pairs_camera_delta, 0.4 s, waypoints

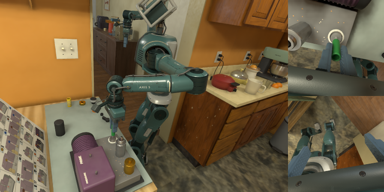R -146 -412 1266, -13 87 47, -2 -48 88, 110. L -134 139 699, -13 87 48, -50 -47 72, 16. Base. Camera 604, 13 -87 -47

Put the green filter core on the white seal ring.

R: position x=+0 y=+0 z=+0 | L: position x=-2 y=+13 z=+7 rotation rx=+0.0 ry=-0.1 rz=+0.0 grip=-6
